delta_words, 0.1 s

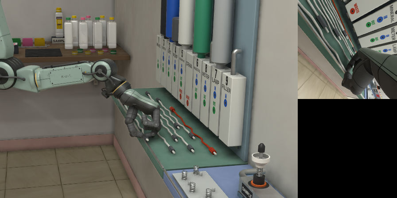R 3 545 1505, 10 88 -47, 98 0 22, 0, tips 23 41 127, 26 60 130, 8 52 85, -13 48 75. Camera 552, 0 26 96, 100 -2 0

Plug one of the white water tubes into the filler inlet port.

R left 1 up 3 near 1 tipaway 0t500505498i501493497m500500496r500500497
